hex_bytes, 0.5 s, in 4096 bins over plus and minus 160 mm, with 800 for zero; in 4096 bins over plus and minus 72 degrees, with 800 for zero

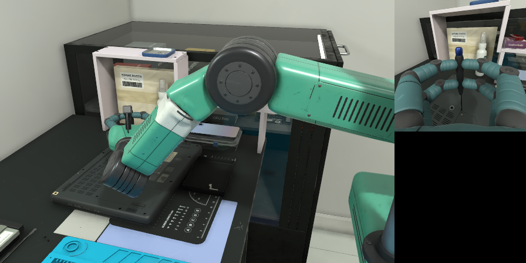R -169 361 808, -13 -1 99, 99 0 13, 5, tips 18 -11 130, 18 10 130, -18 10 130, -18 -11 130. Camera 1280, 0 44 90, 100 0 0

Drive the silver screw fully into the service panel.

8297CE7F6B807FF7FBFFF800800800800800800800800800800800800
